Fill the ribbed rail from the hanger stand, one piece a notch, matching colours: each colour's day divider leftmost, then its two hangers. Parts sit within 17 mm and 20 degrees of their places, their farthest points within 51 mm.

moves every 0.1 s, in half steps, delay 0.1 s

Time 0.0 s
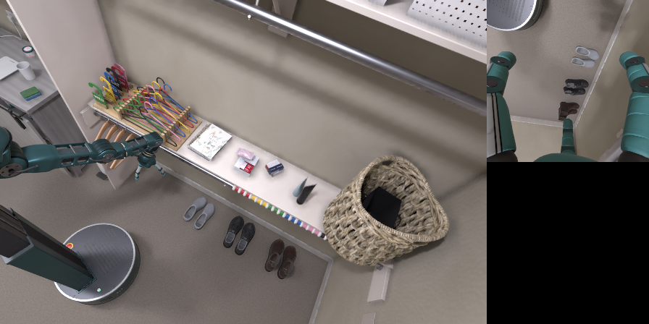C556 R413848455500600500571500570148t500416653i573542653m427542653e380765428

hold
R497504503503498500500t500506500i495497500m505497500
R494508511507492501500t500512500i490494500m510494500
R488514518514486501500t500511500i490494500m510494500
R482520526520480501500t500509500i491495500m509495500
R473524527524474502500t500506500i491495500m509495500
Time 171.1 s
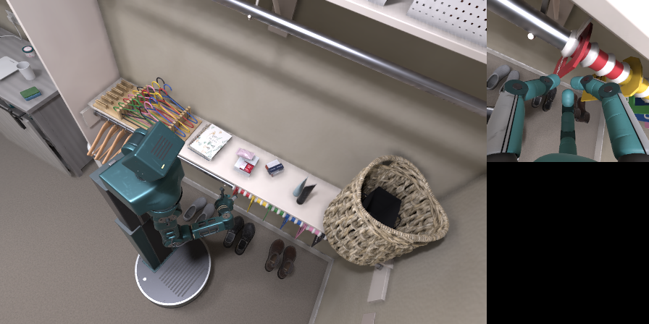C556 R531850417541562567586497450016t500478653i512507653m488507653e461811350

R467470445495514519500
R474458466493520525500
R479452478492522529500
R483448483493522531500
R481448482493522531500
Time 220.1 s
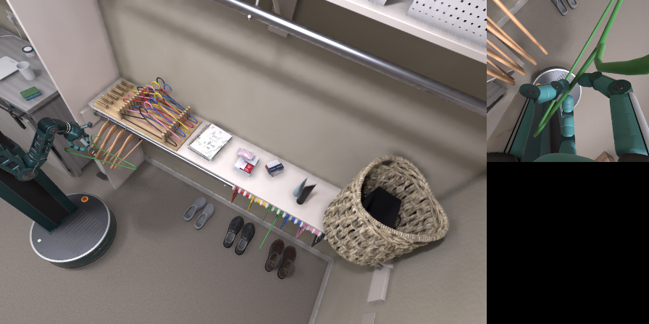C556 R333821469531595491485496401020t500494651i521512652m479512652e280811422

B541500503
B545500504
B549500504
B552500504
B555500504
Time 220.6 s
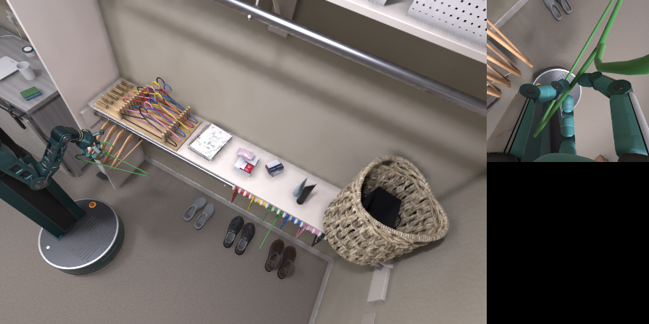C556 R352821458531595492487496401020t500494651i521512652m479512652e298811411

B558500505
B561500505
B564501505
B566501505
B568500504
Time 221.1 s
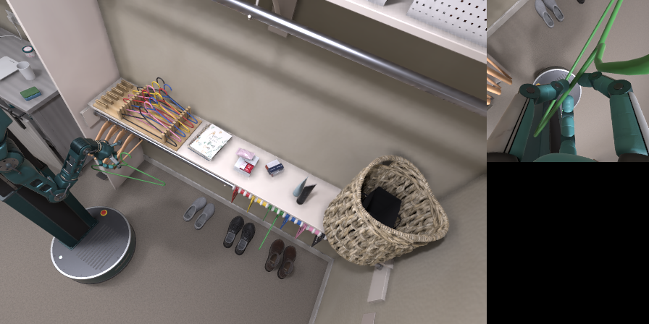C556 R378821443531595492488496401020t500494651i521512652m479512652e325811396

B570500503
B573500505
B574501506
B576501506
B577501505
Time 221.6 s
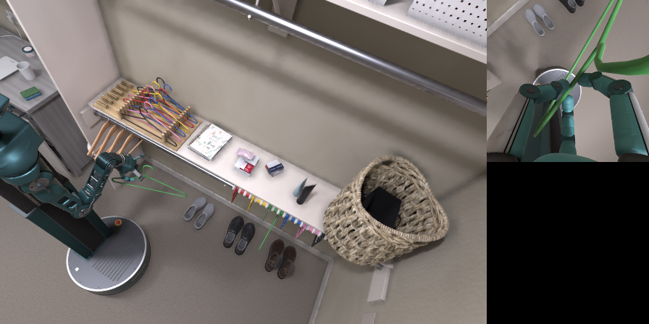C556 R406821428531595493490496401020t500494651i521512652m479512652e357811378

B578500504
B579500505
B580501506
B579501507
B580500505
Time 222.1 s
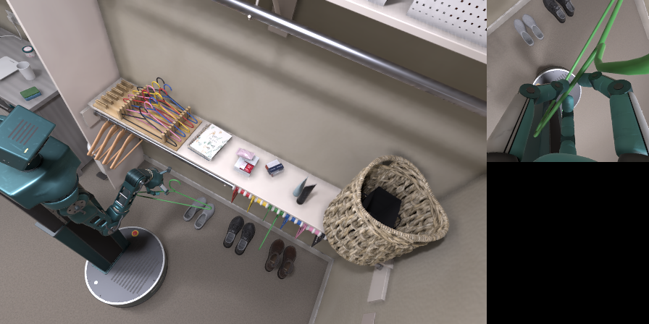C556 R440821410531595493492496400020t500494651i521512652m479512652e392811360

B580500504
B581500506
B579501507
B579501506
B578501505
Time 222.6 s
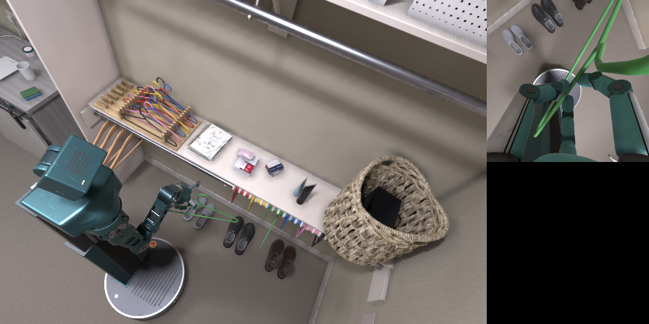C556 R480821391531595494494496400020t500494651i521512652m479512652e429811341

B577500504
B576500504
B574500505
B572501506
B570501506
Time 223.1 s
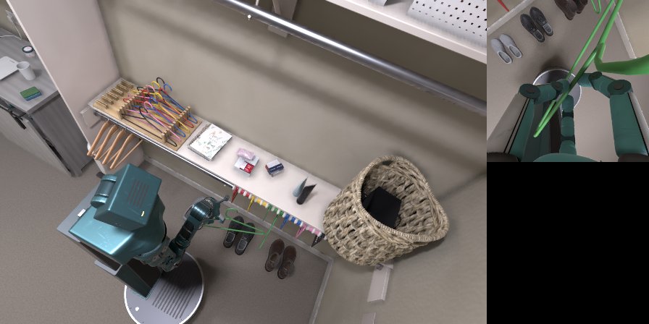C556 R514821375531595495496496400020t500494651i521512652m479512652e464811324

B568500504
B566500503
B564500504
B561500505
B558500504
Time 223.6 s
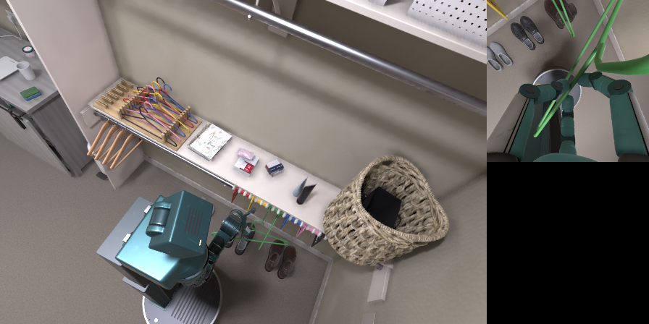C556 R545821361531595495498496400020t500494651i521512652m479512652e496811309

B555500505
B552500505
B548500504
B545500504
B541500503
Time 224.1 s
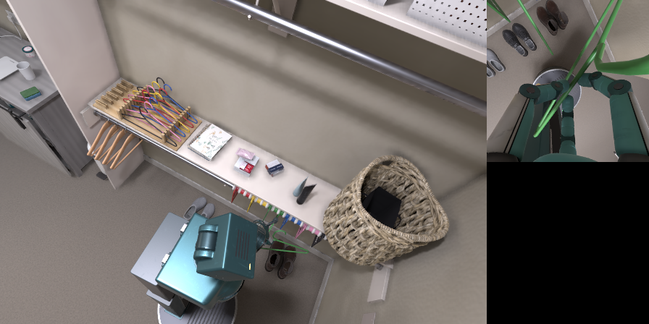C556 R570821351531595496499496400020t500494651i521512652m479512652e521811298

B537500503
B534500503
B530500503
B526500502
B522500501
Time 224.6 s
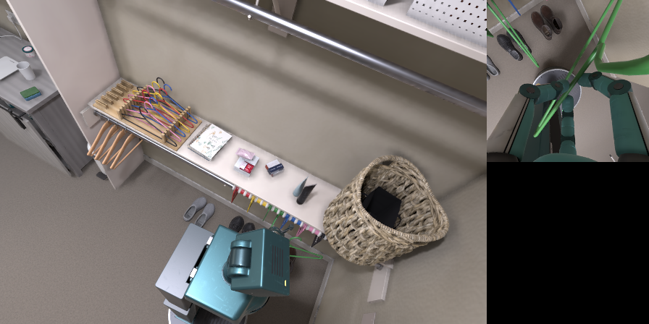C556 R586821344532595496500496400020t500494651i521512652m479512652e539811291

B518500501
B514500501
B509500501
B505500500
hold
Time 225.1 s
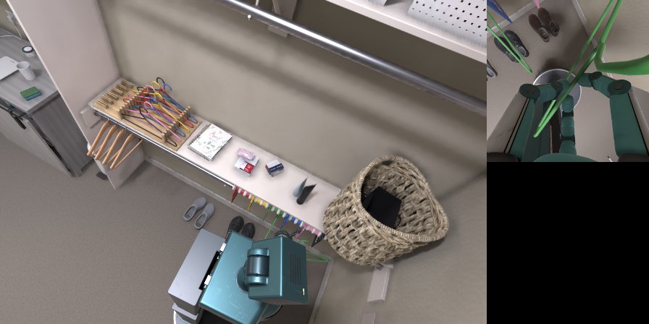C556 R594821341531595496501496400020t500494651i521512652m479512652e547811287

hold
hold
hold
hold
R493508499500494500500
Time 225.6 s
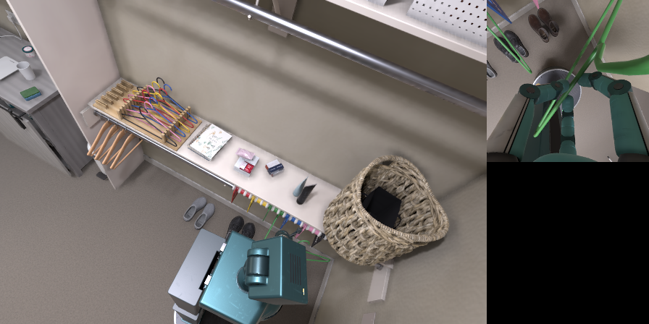C556 R594821341532595496501496400020t500494651i521512652m479512652e547811287

R482516501499488502500
R466530501497478503500
R454540499497472503500
R445546495499466504500
R439546490501464506500
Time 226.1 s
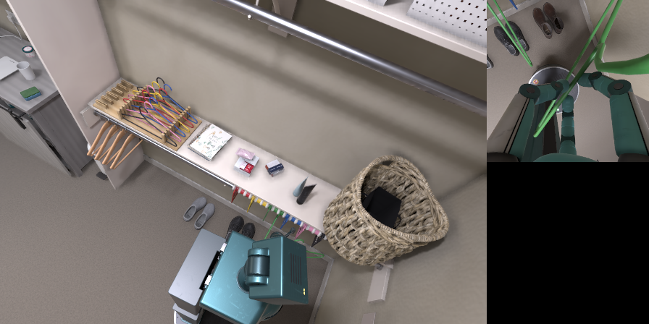C556 R588826341531595499515494401020t500494651i521512652m479512652e543811282

R431546483501462506500
R428544478501464506500
R429538474502466504500
R436530474503468505500
R452520480503476503500
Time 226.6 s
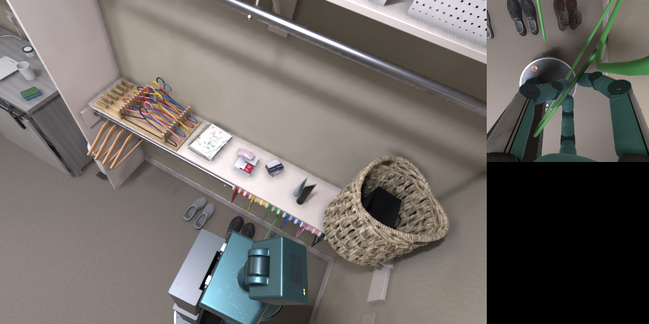C556 R571838337525596508545496411020t500494651i521512652m479512652e532810266

R468512485503484503500
R485506493
R496502499
hold
hold
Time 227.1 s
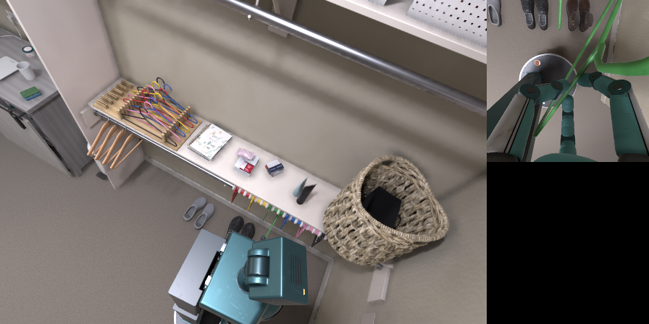C556 R563841333522597513556498417020t500494651i521512652m479512652e528808258

B501500500
B510500498
B525500495
B538500492
B540500491
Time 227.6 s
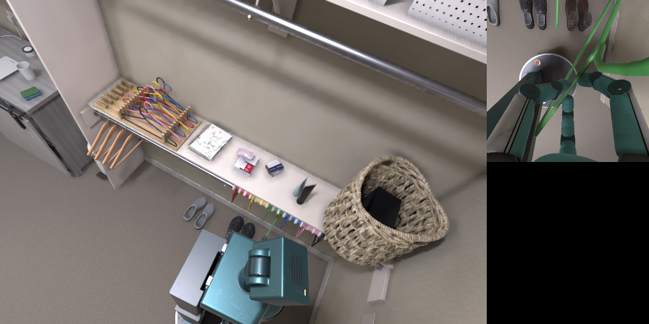C556 R566841332523597513556498417020t500494651i521512652m479512652e532808257

B532500492
B516500495
hold
hold
hold
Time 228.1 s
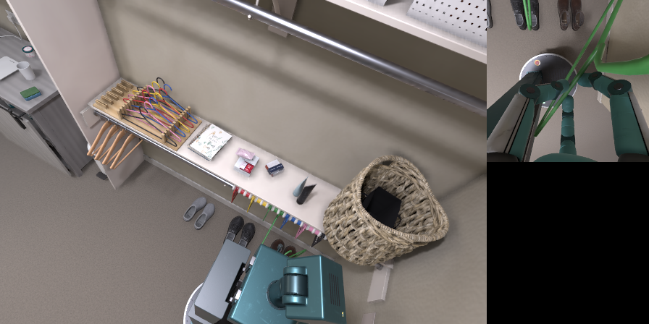C556 R582841325522597513554499416020t500494651i521512652m479512652e543808251

hold
hold
hold
hold
hold
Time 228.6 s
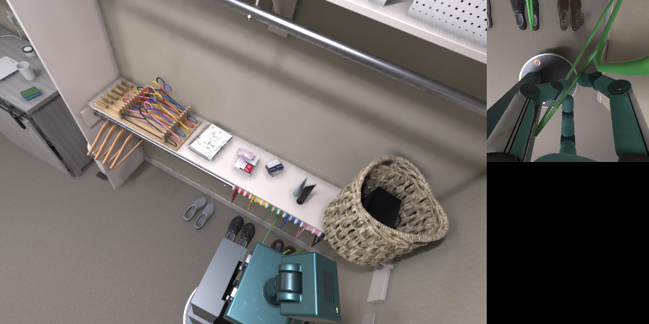C556 R581841325522597513554499416020t500494651i521512652m479512652e543808252

hold
hold
R494502501503494500500
R482504503504486501500
R464506507506476499500
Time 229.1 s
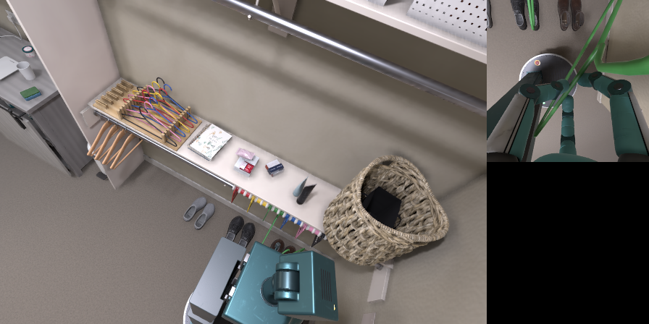C556 R580841326522597513555499417020t500494651i521512652m479512652e543808251

R451504510507468501500
R446500510507462501500
R448496510509460502500
R448496510510460503500
R447502509512462502500
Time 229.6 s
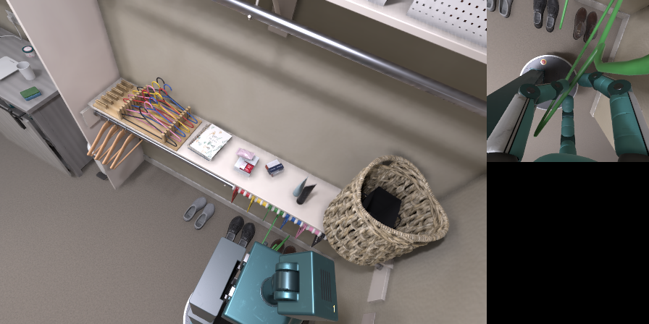C556 R568842328517595525576503435020t500494651i521512652m479512652e543806246

R447524511520468498500
R454548512528478494500
R476570514526488493500
R499582520522494492500
R521580540512498494500
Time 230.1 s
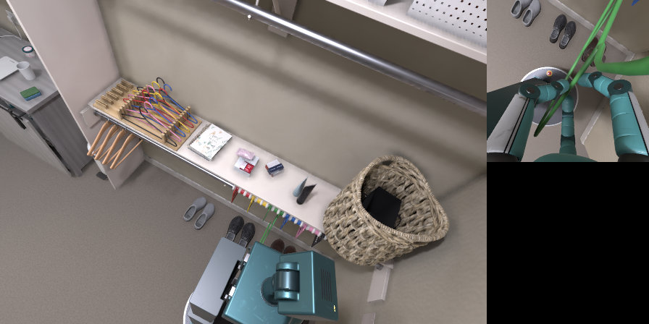C556 R556850332511589544590510457020t500494651i521512652m479512652e543803237

R534570560
R544548579
R548528587
R550516591
R548512590
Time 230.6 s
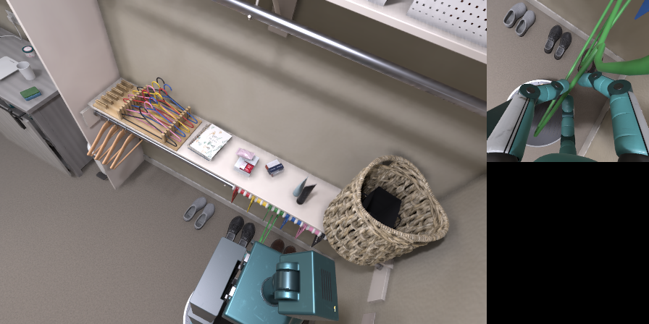C556 R565865348513586549590510458020t500494651i521512652m479512652e548809252

R548510587502500501500
R545508585
R542504582503500503500
R537502578
R534500573502502504500
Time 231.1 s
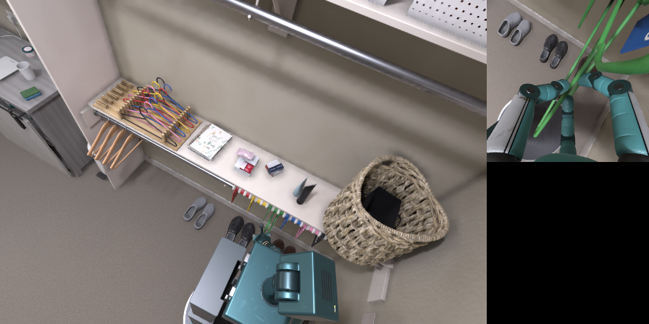C556 R576868371512586550590511459020t500494651i521512652m479512652e558811276

R530496568503502505500
R526492560503500505500
R524494553503500505500
R522500546
R518510538
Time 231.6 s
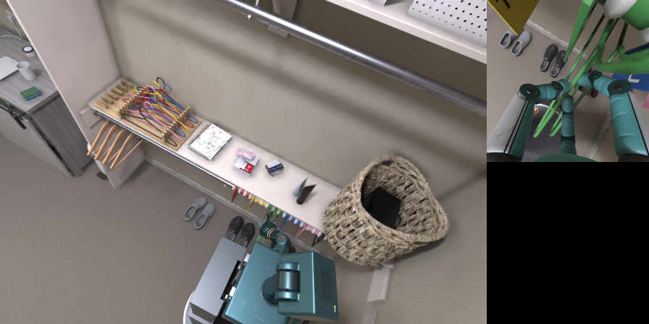C556 R584867388508585552589516458020t500494651i521512652m479512652e566808293

R513518528
R508524519
R504524511
R501520506t500504498i496498498m501499500
R500512503i497498499m502499500
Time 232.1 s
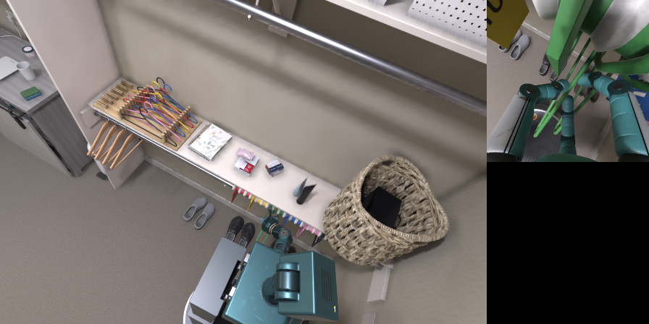C556 R587872395508585552589517458020t500494651i521512652m479512652e571805301

Rt500506498i498499499
Rt500508498m504498500
Rt500509497
Rt500510496i498499500m505497499
hold
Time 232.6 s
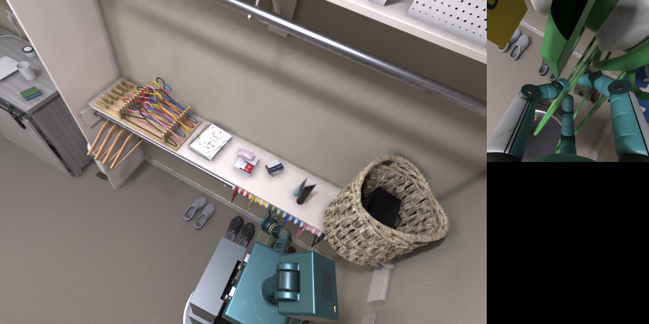C556 R587873395508585552589517458021t500493653i521512652m479512654e571804302

hold
hold
hold
Rt500495499i497498498m499500498
Ri496498498m498501499
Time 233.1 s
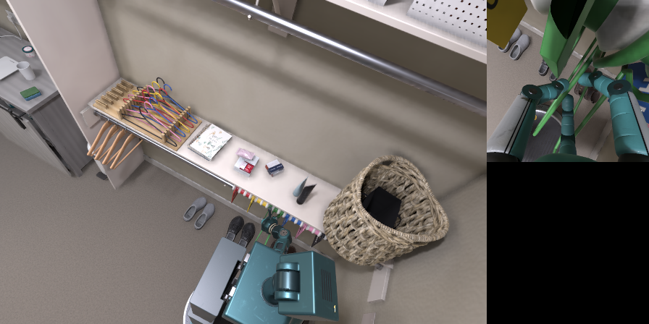C556 R587873395508585552589517458020t500493653i522513653m480512654e571804302

Rt500495499i495497497m497502499
Rt500495499m499501499
Rt500493501i499500500m501499500
Rt500495501i502501501
Ri503502502
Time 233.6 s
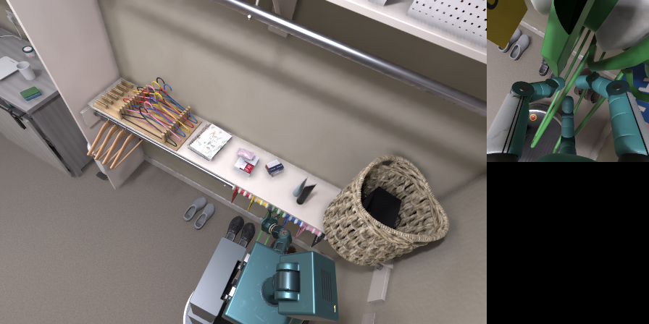C556 R587873395508585552589517458024t500485652i517510651m478513652e571804302

hold
hold
hold
R496486489
R490472477
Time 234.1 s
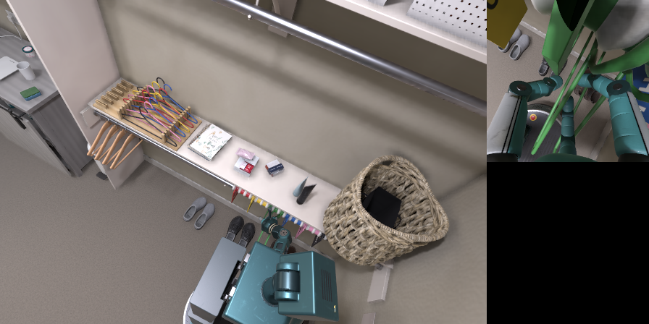C556 R587873395508585552589517458027t500482653i520512652m479512652e571804302

R478464451
R467462430
R471458425496500502500
R488450439492502504500
R525434466487506507500
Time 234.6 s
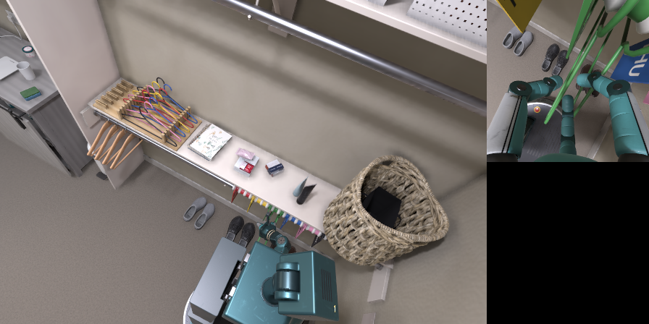C556 R582865382508586551589517458027t500482653i520512652m479512652e564810287

R558422488482510506500
R569410491483514505500
R561404482489520501500
R547398474494528498500
R537396470499532494500
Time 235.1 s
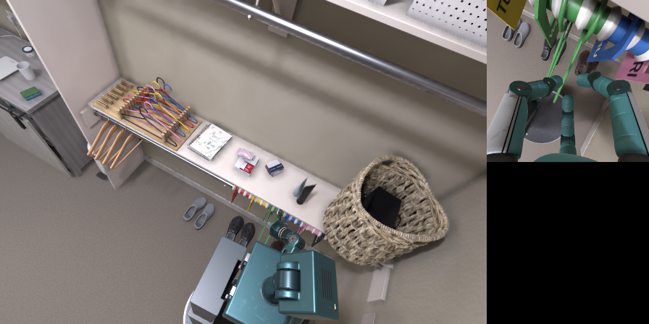C556 R593844376509591540584515447027t500482653i520512652m479512652e567809289

R530402475502534491500
R527416486505534491500
R521438496505526494500
R516462500503518497500
R507482501
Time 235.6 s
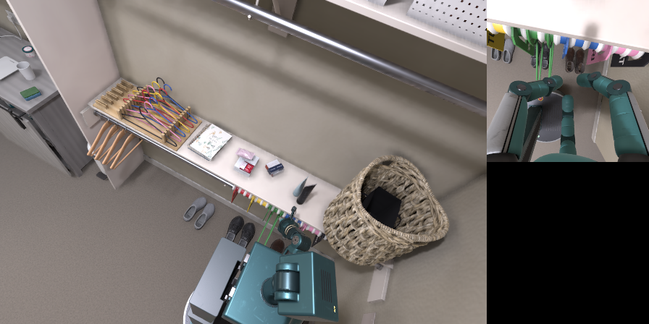C556 R601821371525589537567512426027t500482653i520512652m479512652e568808290

hold
R500498500
hold
hold
B498500500
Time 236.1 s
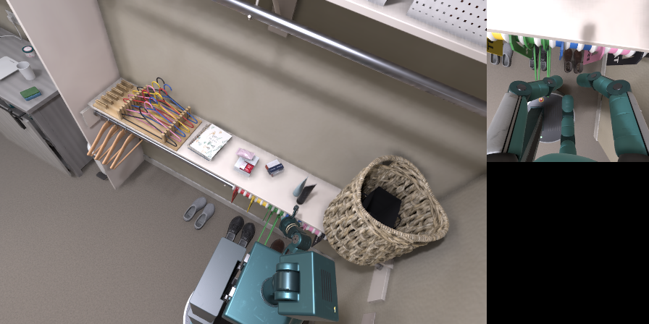C556 R602819371527589537564512424027t500482653i520512652m479512652e569808291

B495500500
B490500499
R497500500 B486500499
B482500499
B479500499
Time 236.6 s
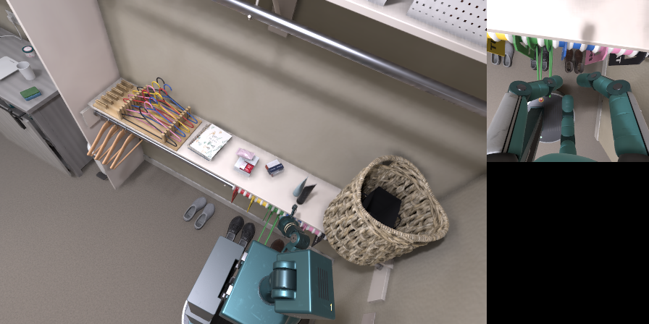C556 R600819372526589537564512424027t500482653i520512652m479512652e566808293

B475500498
B471500498
B466500498
B463500498
B459500497
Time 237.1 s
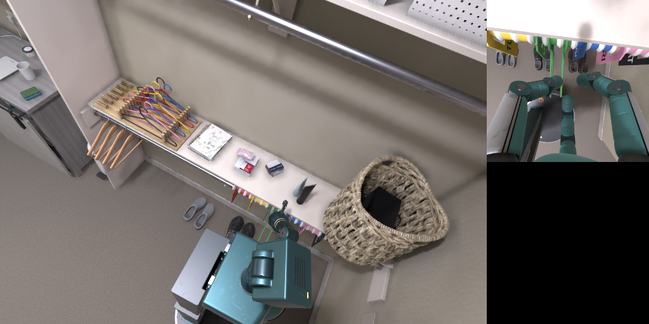C556 R590819376527589536563512424027t500482653i520512652m479512652e553808298

B456500497
B453500496
B450500496
B446500496
B443500496
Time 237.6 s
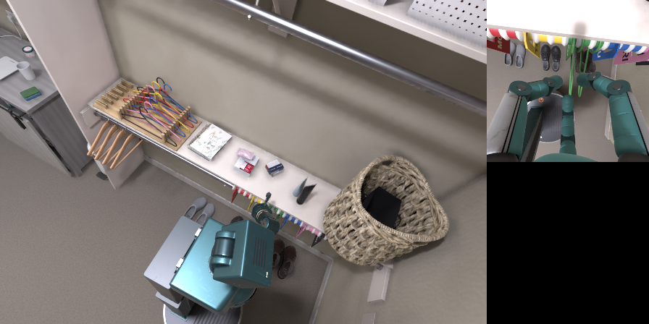C556 R568819386527589536562512423027t500482653i520512652m479512652e533808308

B441500495
B438500495
B435500495
B432500495
B431501494
